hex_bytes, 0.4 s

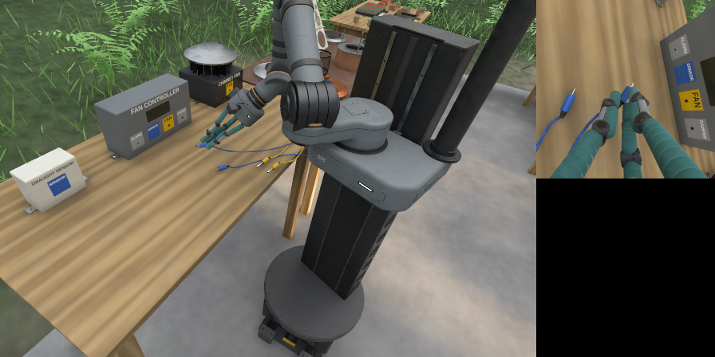R -143 584 818, -70 71 -12, -70 -71 -13, 15. Base. Camera 1477, 6 66 75, 100 -8 0

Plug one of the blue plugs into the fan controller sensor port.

72F9D49BC81E579A99FFF800800800
